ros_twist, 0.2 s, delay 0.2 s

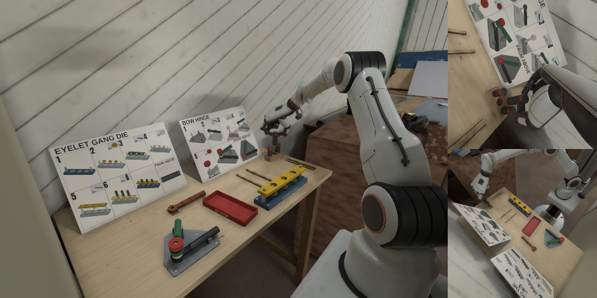R 670 -503 130, 14 -33 -93, 92 38 1, 8, tips 25 46 154, 25 88 156, 9 64 89, -14 61 79, -31 59 72. Base. Camera 52 484 546, 66 -64 -39, -71 -71 -2

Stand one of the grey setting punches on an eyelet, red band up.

twist: {linear: {x: -0.168, y: 0.139, z: 0.004}, angular: {x: -0.02, y: -0.03, z: 0.00}}
gripper: {position: 0.000}
thumb: {thumb_x: 0.000, thumb_y: 0.000, thumb_z: 0.000}
index: {index_x: 0.000, index_y: -0.005, index_z: -0.005}
middle: {middle_x: 0.000, middle_y: 0.000, middle_z: 0.000}
ring: {ring_x: 0.000, ring_y: 0.000, ring_z: 0.000}
little: {little_x: 0.000, little_y: 0.000, little_z: 0.000}
cmd_vel: {linear: {x: 0.000, y: 0.000}, angular: {z: 0.00}}
